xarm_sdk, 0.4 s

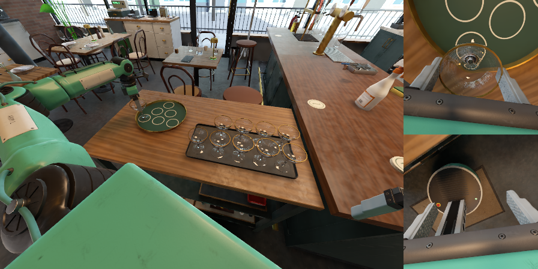R 349 -223 281, 0 -1 -100, 0 -100 1, 110. L 493 703 110, 0 0 -100, -50 -87 0, 86. Base. Camera 143 51 563, 57 36 -74, 53 -85 0
right.set_servo_cartesian([349.5, -222.7, 280.9, 179.6, -0.2, -0.1])
right.set_gripper_position(850)
left.set_servo_cartesian([492.8, 702.8, 109.7, -179.9, -0.2, -29.7])
left.set_gripper_position(668)
base.move(0.0, 0.0, 0.0)

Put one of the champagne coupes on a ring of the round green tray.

right.set_servo_cartesian([349.5, -223.0, 280.8, 179.7, -0.2, 0.0])
left.set_servo_cartesian([492.5, 702.8, 107.5, -179.9, -0.1, -29.8])
left.set_gripper_position(850)
